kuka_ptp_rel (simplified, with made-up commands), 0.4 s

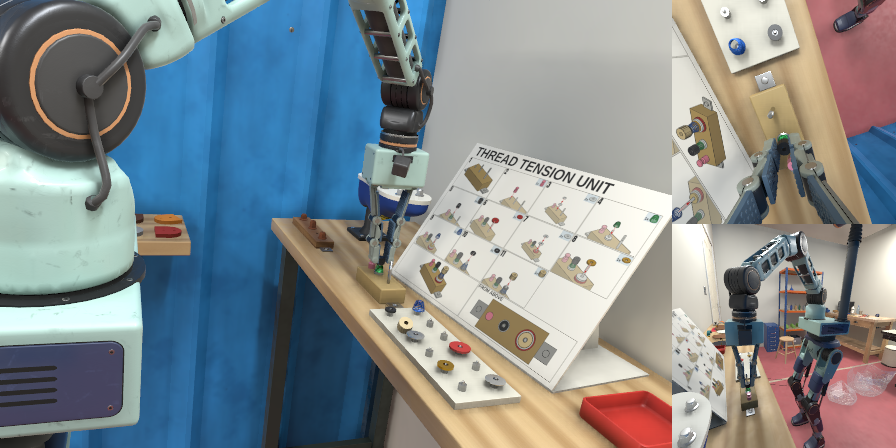R joints -34 54 7 71 -7 54 -43, 516 388 73, 1 1 -100, -100 8 -1, 14. Torso joints 424. Base. Camera 84 -463 372, 36 90 -27, 93 -33 12

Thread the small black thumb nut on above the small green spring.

PTP_REL {A1 -6.65, A2 -0.09, A3 -11.45, A4 -0.08, A5 11.58, A6 0.24, A7 41.15}
GRIP(0.4)
SET_torso({t1 -1.0})
